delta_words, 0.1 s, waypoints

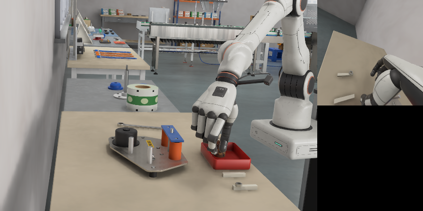R 191 406 1198, -3 100 -1, -44 -2 -90, 42, tips 21 18 176, 22 102 161, 9 62 106, -14 57 94, -30 55 85. Base. Camera 1347, 1 23 97, 100 -6 0

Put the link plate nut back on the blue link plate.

R right 45 down 45 near 58 tipnear 1 ccw 19 tipright 1 close 19t502516478i501492496m500500500r500499499l500500500 B500500500
